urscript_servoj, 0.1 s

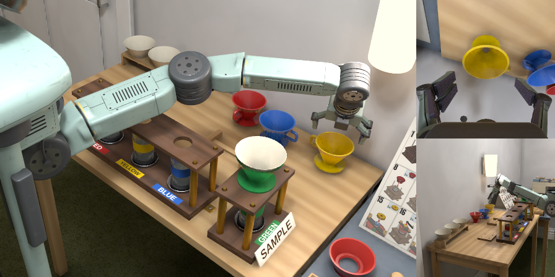R joints 17 105 102 44 98 89 -81, 863 -390 121, 43 17 -88, -37 93 0, 112. Torso joints 603. Base. Camera -180 -765 906, 62 48 -62, 65 -76 6
servoj([0.3054, 1.8363, 1.7792, 0.7616, 1.7182, 1.5488, -1.4185])
rq_move(18)
set_torso([0.603])
set_base([0.000, 0.000, 0.0000])

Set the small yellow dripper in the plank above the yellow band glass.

servoj([0.3859, 1.8168, 1.8238, 0.6535, 1.7511, 1.5933, -1.5044])
set_base([0.000, 0.000, 0.0001])
